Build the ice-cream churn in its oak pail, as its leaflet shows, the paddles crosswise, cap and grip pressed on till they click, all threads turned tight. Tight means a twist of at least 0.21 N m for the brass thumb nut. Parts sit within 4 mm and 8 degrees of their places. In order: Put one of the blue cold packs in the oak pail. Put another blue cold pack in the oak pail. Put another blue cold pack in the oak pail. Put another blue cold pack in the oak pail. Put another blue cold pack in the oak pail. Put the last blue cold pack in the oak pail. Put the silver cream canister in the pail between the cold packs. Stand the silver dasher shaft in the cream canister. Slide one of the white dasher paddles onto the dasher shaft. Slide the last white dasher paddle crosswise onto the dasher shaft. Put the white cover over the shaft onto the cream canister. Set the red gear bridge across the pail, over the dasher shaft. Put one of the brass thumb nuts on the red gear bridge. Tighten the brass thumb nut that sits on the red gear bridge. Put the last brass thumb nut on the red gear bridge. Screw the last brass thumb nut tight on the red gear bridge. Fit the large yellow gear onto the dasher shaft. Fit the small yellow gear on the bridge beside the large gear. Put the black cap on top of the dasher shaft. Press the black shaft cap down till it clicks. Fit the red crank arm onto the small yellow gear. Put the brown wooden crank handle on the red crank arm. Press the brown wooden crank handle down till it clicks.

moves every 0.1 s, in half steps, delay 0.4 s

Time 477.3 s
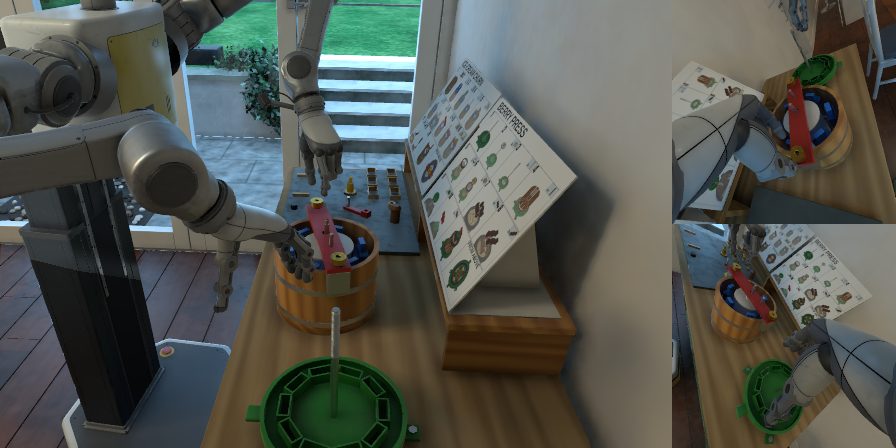C530 R480603383500600500578500563104t509490633i525612635m506613635r489613631e378551343 L497610480500600500449500586025t514478634i516420635m507453580r489457572e495500567

Lt497520498i507482498m500445531
Li505491498m502460509
Lm502480500
hold
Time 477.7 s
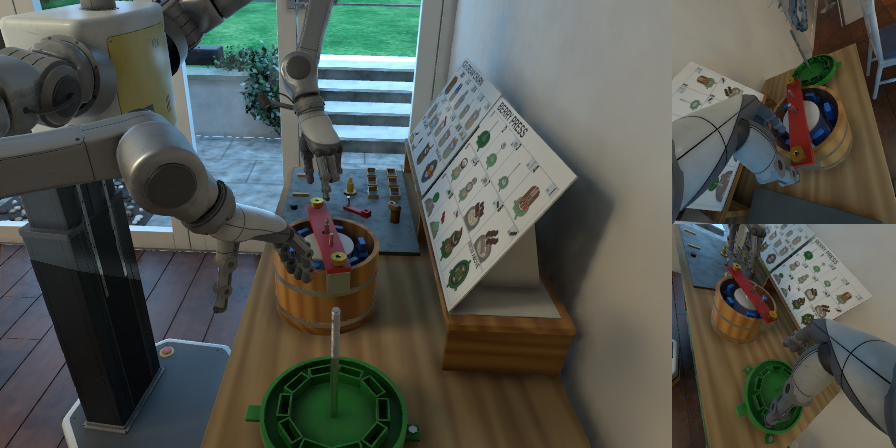C530 R480603383500600500578500563104t509490633i525612635m506613635r489613631e377551343 L497611480500600500450500586058t511495635i519401637m505441616r489457572e495501567

hold
L498500502500490500500t501496501i500504501m500503501
L498502502500480500500t501493501i500507501m500507501e499496478
L498502502500476500500t502490500i500510500m500510500
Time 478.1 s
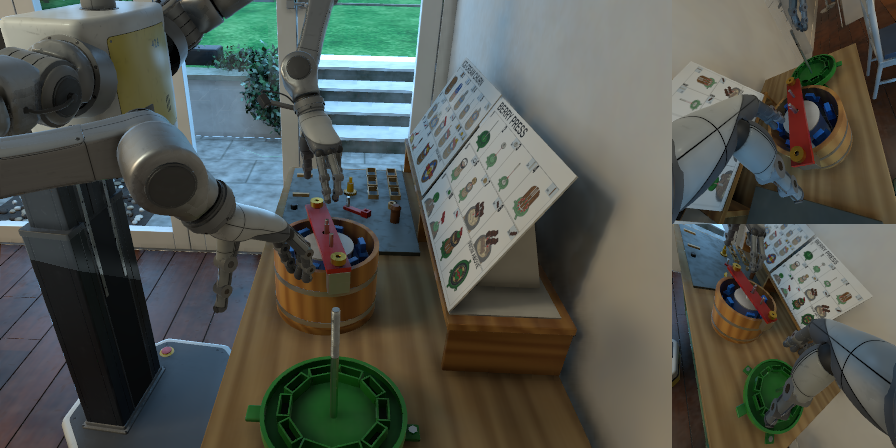C530 R480603383500600500578500563104t509490633i525612635m506613635r489613631e377551343 L497611480500600500450500586104t509510633i525388635m507389635r489457572e495501567

L496502502500476500500t502490500i500511500m500511500
L496502502500476500500t502490500i500510500m500511500
L498502502500476500500t502490500i500510500m500511500
L498502502500476498500t502489500i500511500m500511500
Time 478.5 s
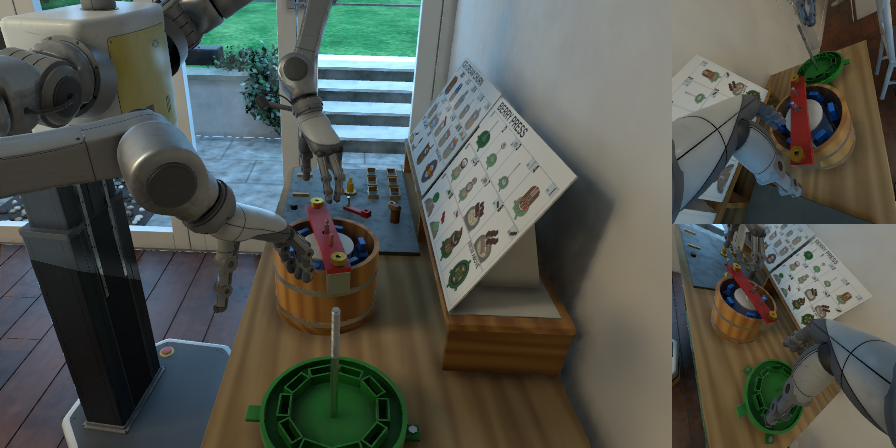C530 R480603383500600500578500563104t509490633i525612635m506613635r489613631e377551343 L497611480500600500442500581096t510505634i525394636m507392636r489457572e495500565

L498504502500472498500t502489500i500511500m500511500
L498508502500446500500t502490500i500511500m500511500e500498438
L498514502500422500500t502490500i500505500m500511500e500500410
L498516502500424498500t500497500i500505500m500506500e507520422
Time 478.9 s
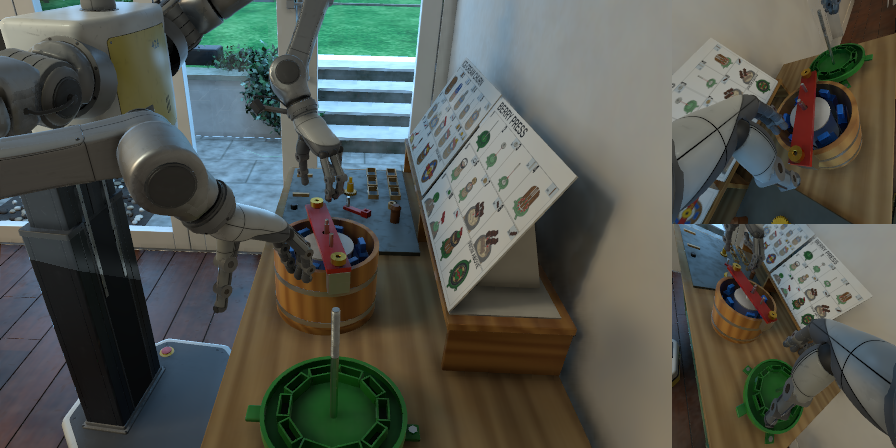C530 R480603383500600500578500563104t509490633i525612635m506613635r489613631e377551343 L497612480500600500429500570069t512492634i525407636m507406636r489457572e495500561

L496516502502442498500t500498500i500504500m500504500e512532448
L498514504502466500500t500501500i500501500
L498512504500486500500t500494499i500503499m500504498r500500499
L498510502t500499500i500501500m500500499r501500500e508518494
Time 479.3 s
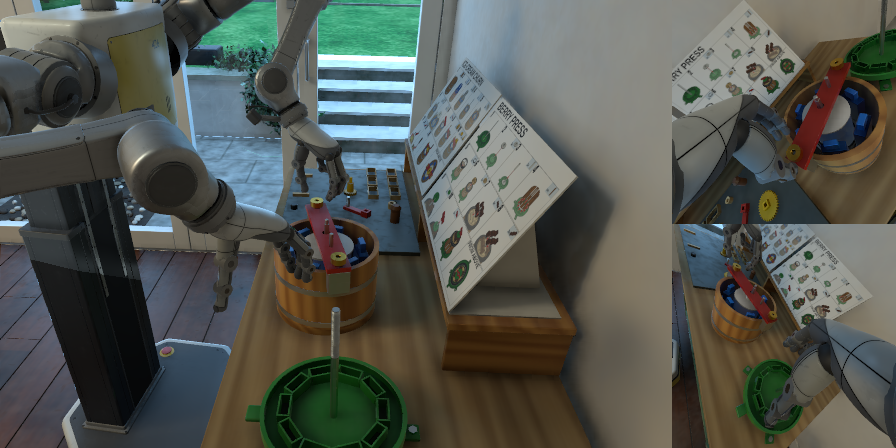C530 R480603383500600500578500563104t509490633i525612635m506613635r489613631e377551343 L497614480500600499406500535045t514480634i525418636m507420636r489457572e495500550

L498508502i500501500m500500499e510524502
L498508500t500494499i500504500m500502500r500500499e512528506
L498510502t500500501i500501500m500500501r499500500e512530508
Lt500497500i500504500m500503501e508520506
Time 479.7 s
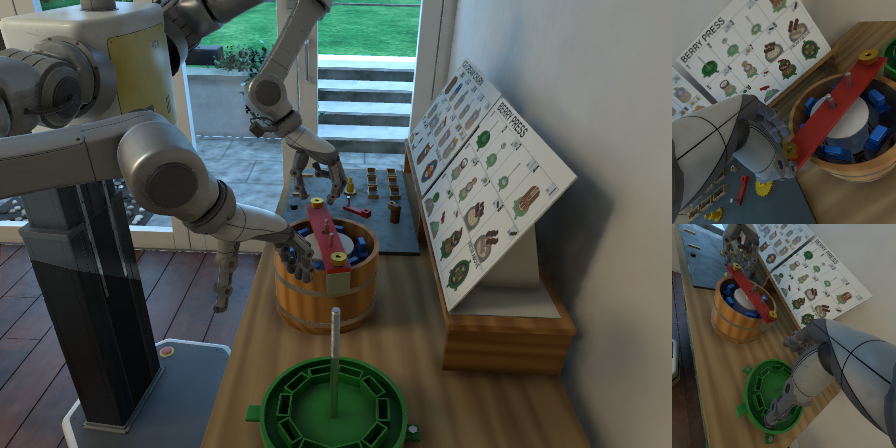C530 R480603383500600500578500563104t509490633i525612635m506613635r489613631e378551343 L497617480500600500401500514039t514477634i525421635m507423635r489457571e497505543

L498502502500498500500t500498501i500504500m500504501r500500501
L498498502t501495500i500505500m500505500
Li500505500m500505500
Lt501495500i500505500m500505500
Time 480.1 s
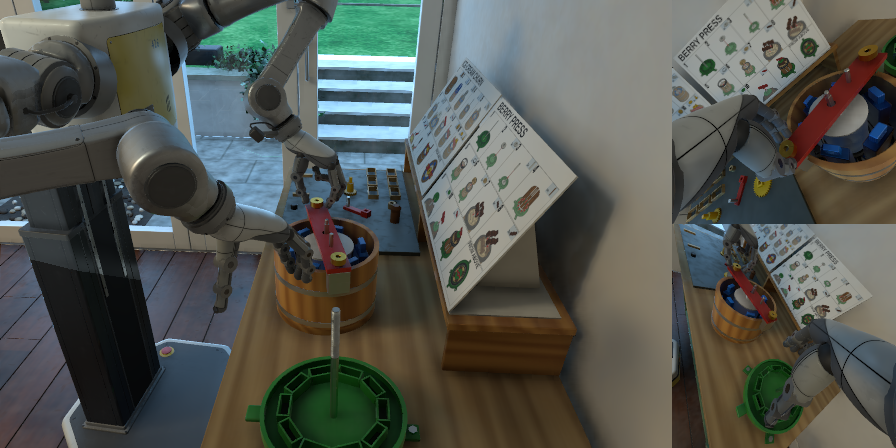C530 R480603383500600500578500563104t509490633i525612635m506613635r489613631e377551343 L497619480500600500401500514035t514475634i525424635m507424635r489457571e499510544

Li500505500m500505500
Lt501496500i500505500m500505500
Lt500501500i500503500m500500499
Lt501484496i499507498m500508497r500500498
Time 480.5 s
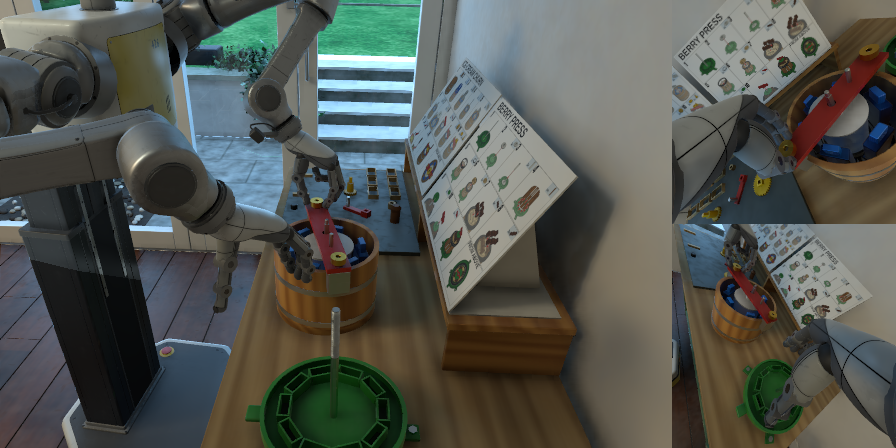C530 R480603383500600500578500563104t509490633i525612635m506613635r489613631e377551343 L497619480500600500401500513026t515471634i525430635m507429635r489457572e500511545

Lt503469488i498514494m499514493r500500497
Lt504463485i497516493m499517492r500500497
Lt504465485r500500497
Lt504465485i497517494m500517492r500500497
Lt504465484r500500497
Lt504462483i497519493m499519491r500500497
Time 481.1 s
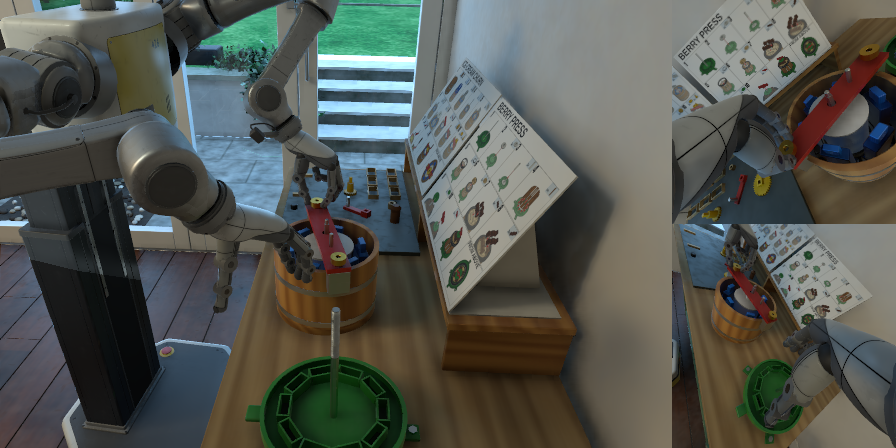C530 R480603383500600500578500563104t509490633i525612635m506613635r489613631e378551343 L497619480500600500401500513019t515469634i526434635m507433635r489457570e500511545

Lt505460481i496520492m498520491r500499497
L500498502500504500500t505460482r500499497
L500498502500516500500t505460481r500499497
L500498504500530500500t505460481
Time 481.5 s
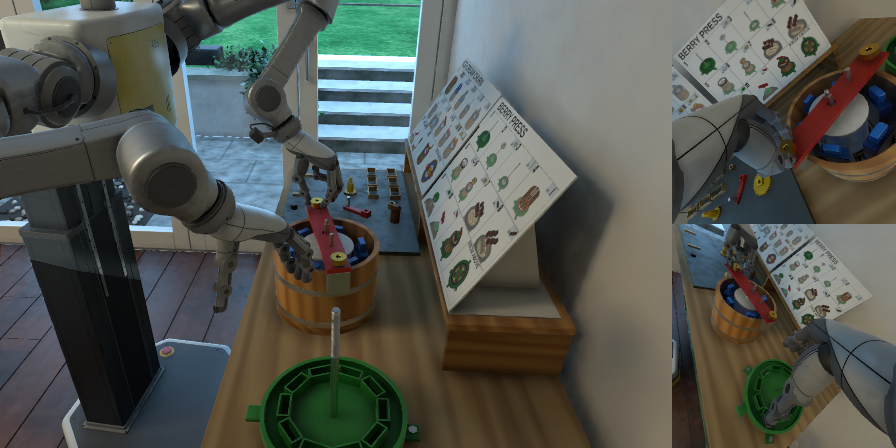C530 R480603383500600500578500563104t509490633i525612635m506613635r489613631e378551343 L497619480500600500401500513018t516467634i526434635m507433635r489456567e500511545

L500498504498538500500t505460481r500499498
L500498504498538500500t505460481e501500536
L498498502500496500500t504460481r500498499
Lt504460481
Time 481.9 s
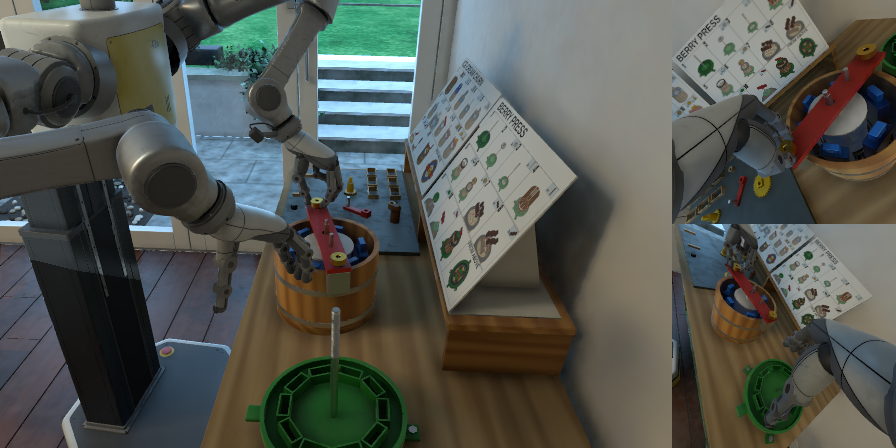C530 R480603383500600500578500563104t509490633i525612635m506613635r489613631e378551343 L497619480500600500402500517017t516467634i526435635m505434635r489455563e500511546

Lt504460481
Lt504461481
Lt504461481
Lt503466485i497517493m501517492
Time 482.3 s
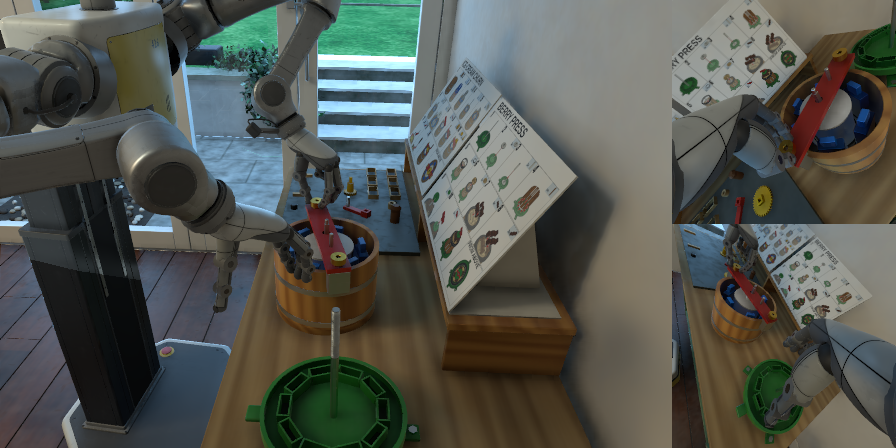C530 R480603383500600500578500563104t509490633i525612635m506613635r489613631e377551343 L497619480500600500405500532017t516467634i526435635m505434635r489454561e500511550

L500498502500502500500t501485496i499507498m501507497
Lt500501500i499500500m499500500
Li500499500m499500500
Li500499500m499499500
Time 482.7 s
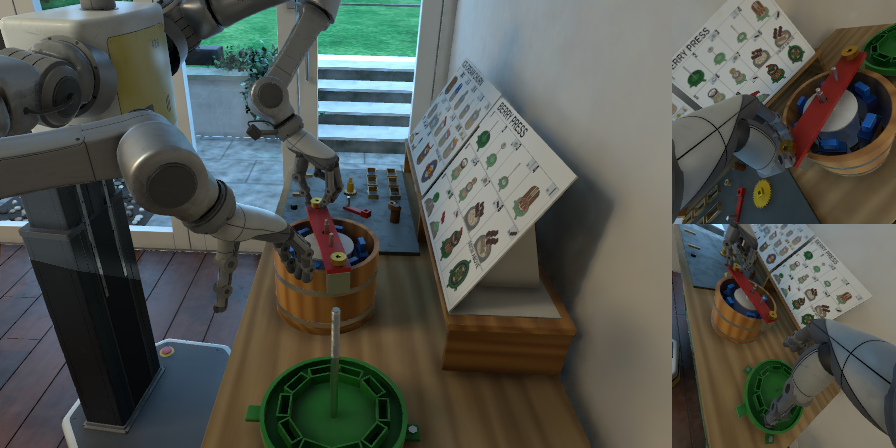C530 R480603383500600500578500563104t509490633i525612635m506613635r489613631e378551343 L497619480500600500404500528017t516467634i526435635m506433635r489453560e500511549

Lt500499500i500499500
Lt500501500i500498500m500498500
Lt499504500i500493500m501494500r500501502
Lt499507500i500491500m502490500r500502506
Lt499508500i500491500r500503507
Lt499504500r500502507
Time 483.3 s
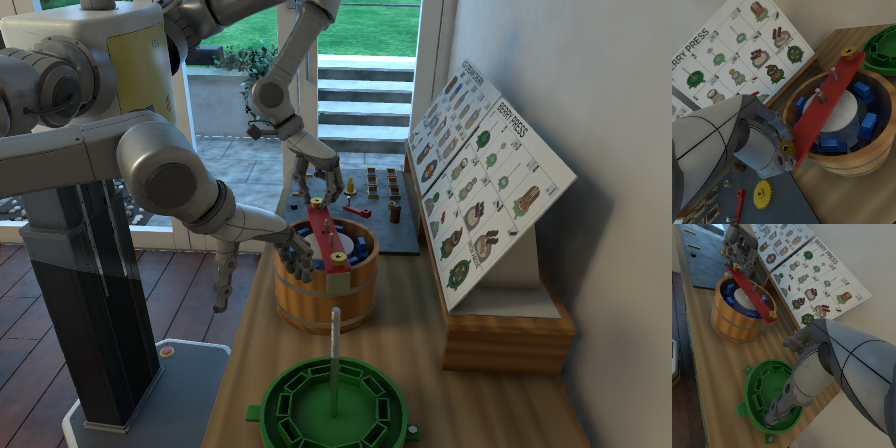C530 R480603383500600500578500563104t509490633i525612635m506613635r489613631e378551343 L497619480500600500404500528022t515470634i526433635m504432636r489453560e500511549

Lr500501505
hold
Lt500499500r500500502
hold
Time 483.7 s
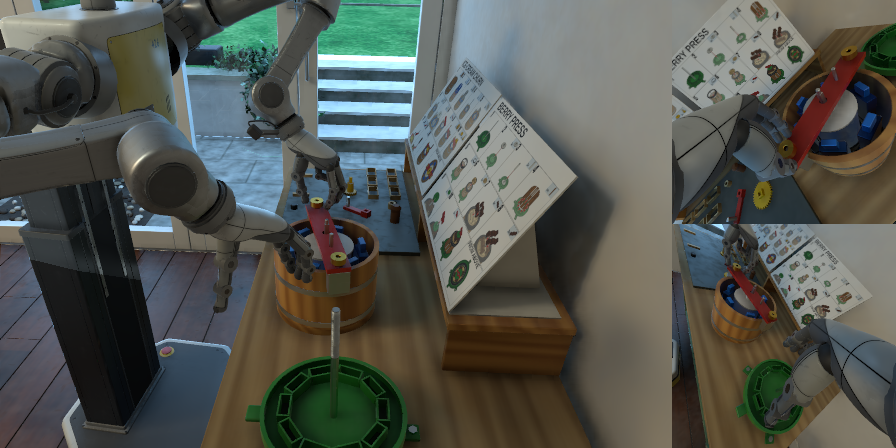C530 R480603383500600500578500563104t509490633i525612635m506613635r489613631e378551343 L497619480500600500404500529039t514477634i526423635m506422636r489456567e500511549

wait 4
L498498504500488500500
L500498504500474500500
L500498504500476498500
hold
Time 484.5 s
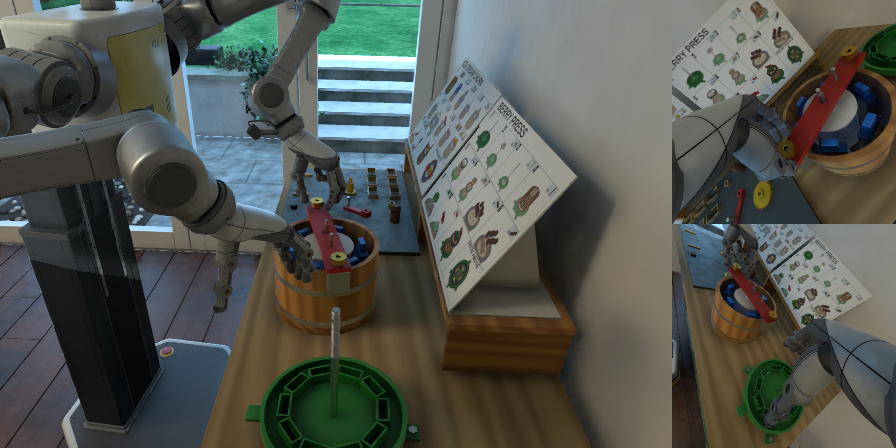C530 R480603383500600500578500563104t509490633i525612635m506613635r489613631e377551343 L497619480500600500404500529039t514477634i526422635m506421636r489456571e500511549

hold
hold
hold
Lt500498500i500502500m500502500
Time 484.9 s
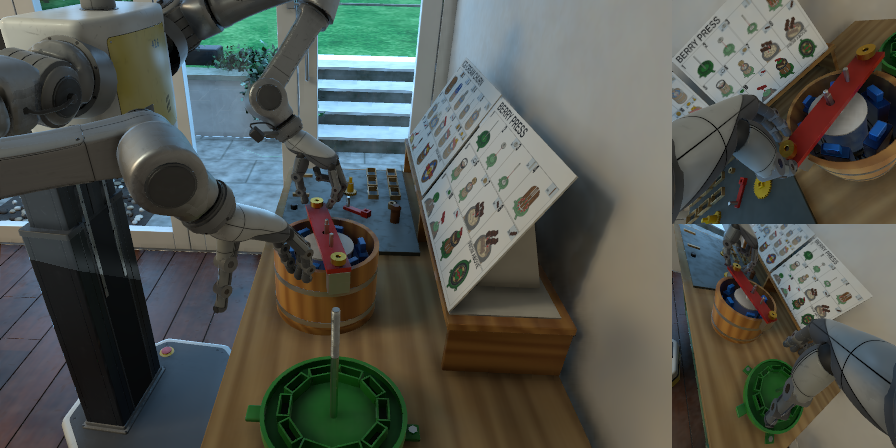C530 R480603383500600500578500563104t509490633i525612635m506613635r489613631e377551343 L497619480500600500401500515039t514477634i526422635m506421636r489456571e500511546

Lt501494500i500505500m500506500
hold
Lt501495500i500505500m500506500
Lt501496500i500505500m500506500
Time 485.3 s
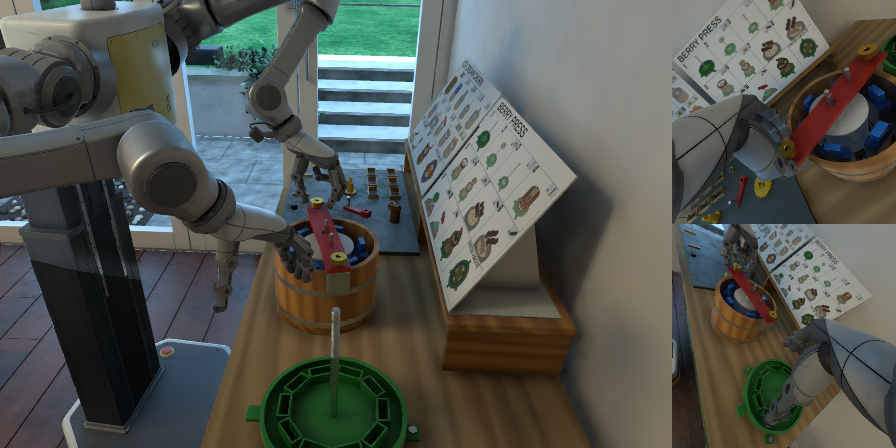C530 R480603383500600500578500563104t509490633i525612635m506613635r489613631e378551343 L497619480500600500401500515039t514477634i526422635m506421636r489456571e500511546

Lt501496500i500505500m501506500
Lt500501500i500505500m501506500
Li500505500m500506500
Li499503500m500501499
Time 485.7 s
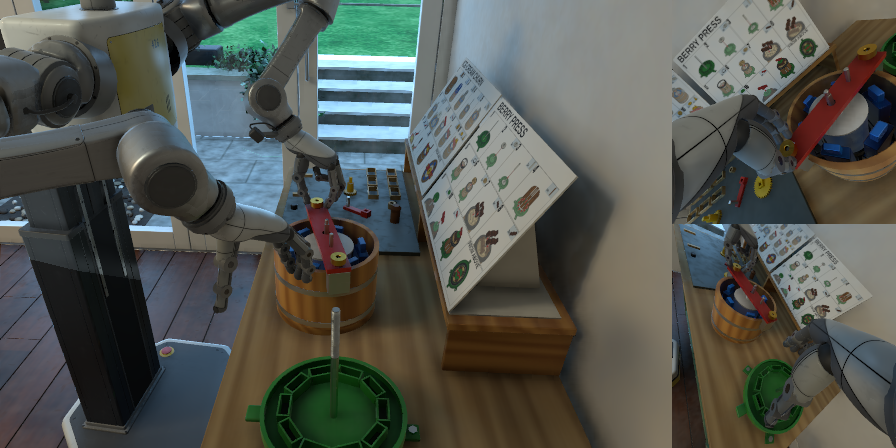C530 R480603383500600500578500563104t509490633i525612635m506613635r489613631e378551343 L497619480500600500401500515027t515471634i526428635m506428636r489456571e500511546

L498500502t502482496i498506498m499507497r500500499
Lt504466488i497513495m499513493r500500497
Lt505462485i497516494m499517492
Lt503470489i498513495m500513494r500500497
